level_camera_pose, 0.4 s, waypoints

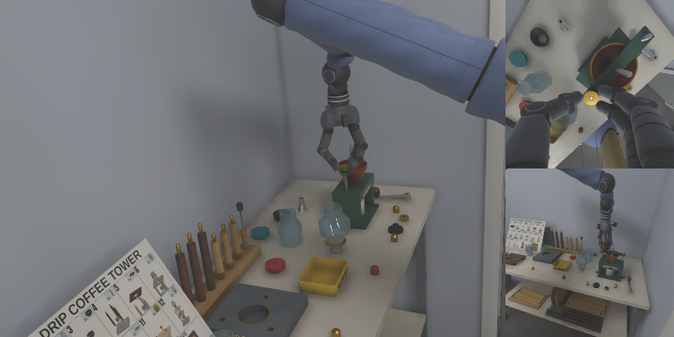R 182 631 1527, 1 100 0, 98 -1 20, 24, tips 0 -24 177, 15 23 178, -15 23 178. Base. Camera 1620, -5 37 93, 99 13 0
R545658632501600500598499520024t500500500i500500500m500500500 B500500500

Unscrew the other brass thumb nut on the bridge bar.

R545658632501600500582500442030t500498499i500502500m500503500
